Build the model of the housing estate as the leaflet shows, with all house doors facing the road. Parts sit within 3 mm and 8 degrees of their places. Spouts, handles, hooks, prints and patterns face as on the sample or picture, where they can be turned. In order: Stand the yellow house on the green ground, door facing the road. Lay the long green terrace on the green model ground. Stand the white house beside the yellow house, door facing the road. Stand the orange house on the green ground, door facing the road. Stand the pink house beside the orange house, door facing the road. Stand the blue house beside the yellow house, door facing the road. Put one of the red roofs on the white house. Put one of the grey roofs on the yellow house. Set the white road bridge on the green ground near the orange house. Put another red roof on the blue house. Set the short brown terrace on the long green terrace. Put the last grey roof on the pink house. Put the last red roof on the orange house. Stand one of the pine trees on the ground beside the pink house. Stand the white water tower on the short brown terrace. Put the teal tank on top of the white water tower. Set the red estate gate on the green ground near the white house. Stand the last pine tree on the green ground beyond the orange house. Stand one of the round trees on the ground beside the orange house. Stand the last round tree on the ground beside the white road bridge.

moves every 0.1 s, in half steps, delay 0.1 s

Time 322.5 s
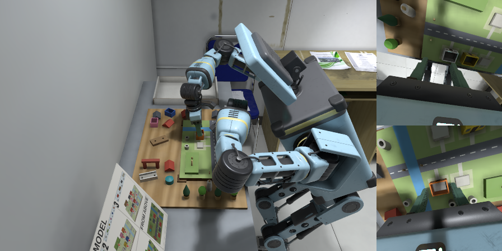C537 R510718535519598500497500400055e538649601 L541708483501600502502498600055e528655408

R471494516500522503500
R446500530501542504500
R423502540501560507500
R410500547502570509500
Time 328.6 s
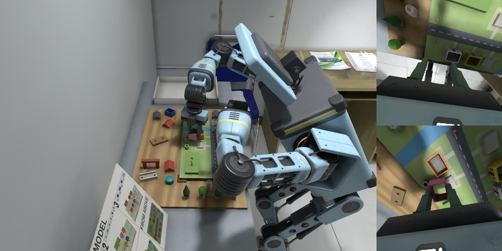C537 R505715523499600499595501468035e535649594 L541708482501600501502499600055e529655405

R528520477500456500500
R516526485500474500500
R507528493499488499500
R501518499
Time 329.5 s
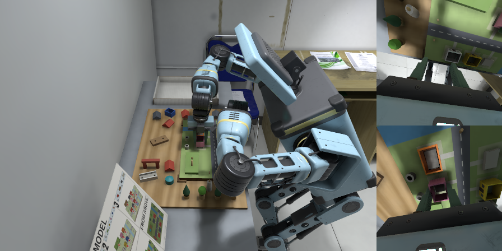C537 R510721519499600499600501497035e533653592 L541708482501600501502499600055e529655405

R501506499500498500500
R501510499
R501510499
R500508500
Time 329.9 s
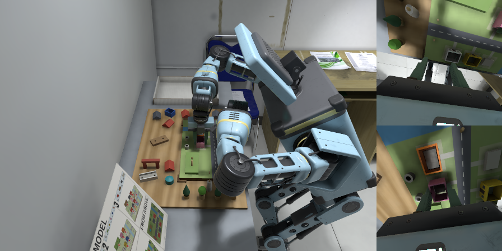C537 R510723519499600499600501498035e533653592 L541708482501600501502499600055e529655405

R500508500
R500510500
R500510500e500498500
R503508500
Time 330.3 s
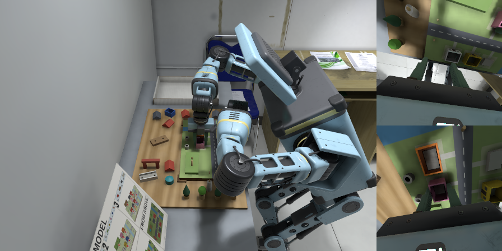C537 R510725519499600499600501498035e533654592 L541708482501600501502499600055e529655405

hold
hold
hold
R500500500
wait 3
R500500500500500500510 L501480486
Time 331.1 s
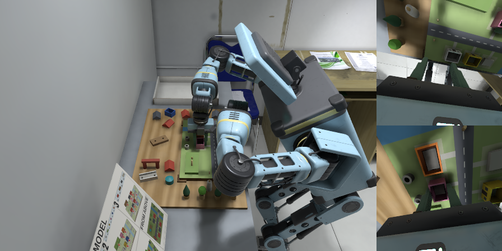C537 R510725519499600499600501498035e533654591 L541708482501600501502499600055e529655405

L499462472
L499454466
R500496500 L500458467
R500482500 L501474480
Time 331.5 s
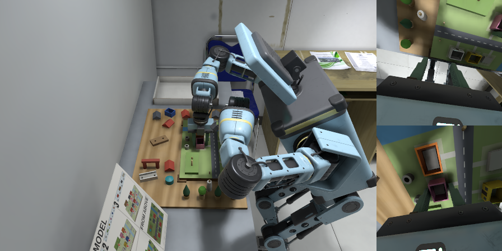C537 R510725519499600499600501498045e533654591 L541701477501600502502498600055e532652400

R501468499 L500492494
R501462501
R500466503500500500515
R492478512500504500500
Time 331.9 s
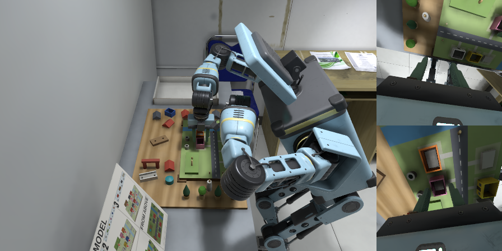C537 R510718519499600499600501498045e534651592 L541698475501600501502499600055e534651397

R486494526500508500500
R472500552500512500500
R460500574500518500500
R452500590500524500500e526504552
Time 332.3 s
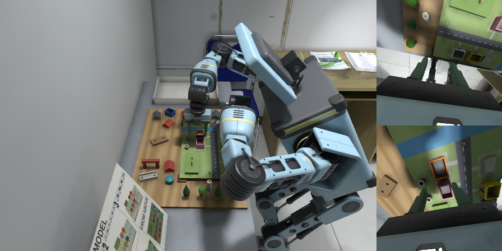C537 R507716525499600499600501493060e536651597 L541698474501600501502499600055e534651398

R446502598500526500500e527506551
R444500599500524500500e526510547
R445500601500524500500e523512541
R444500602500526500500e521512535
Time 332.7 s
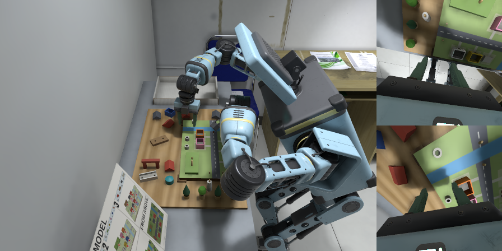C537 R494716548499600499596501472060e542653608 L541698475501600501502499600055e534651398

R444500602500526500500e516512526
R445500601503526500500e512510519
R446500598503526500500e508508512
R449502592501524501500
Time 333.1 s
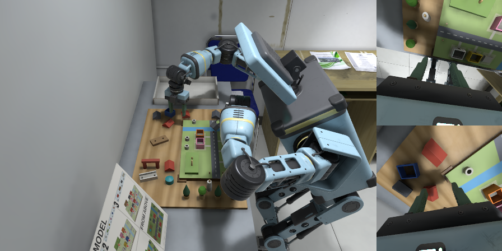C537 R483716568499600499590500456060e546655614 L541698475501600501502499600055e534651398

R453506583501520501500
R467512559500514500500
R480520534500508500500
R489514515501504501500
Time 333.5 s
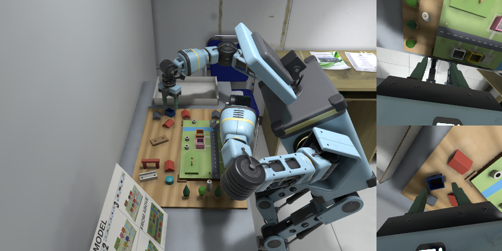C537 R473718586500600499582500442060e545658615 L541698475501600501502499600055e534651398

hold
hold
hold
hold
R500508500
